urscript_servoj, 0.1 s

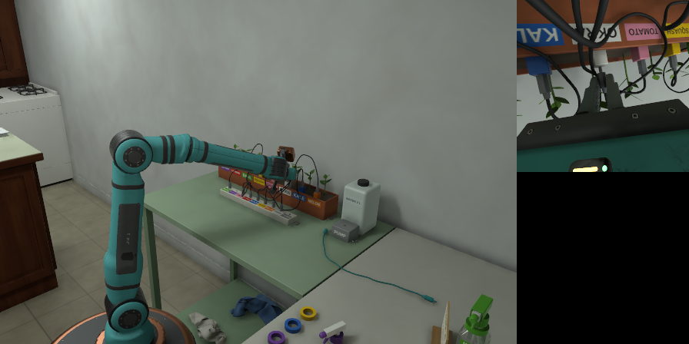R joints 11 3 107 68 41 -87, 820 -11 136, 73 48 -49, -55 84 0, 12. Base. Camera -296 -1232 816, 57 73 -37, 79 -61 1
servoj([0.1948, 0.0473, 1.8691, 1.1878, 0.7180, -1.5236])
rq_move(226)
set_base([0.000, 0.000, 0.0000])

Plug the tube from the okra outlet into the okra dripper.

servoj([0.1943, 0.0481, 1.8765, 1.1967, 0.7119, -1.5358])
rq_move(254)
set_base([0.000, 0.000, -0.0001])
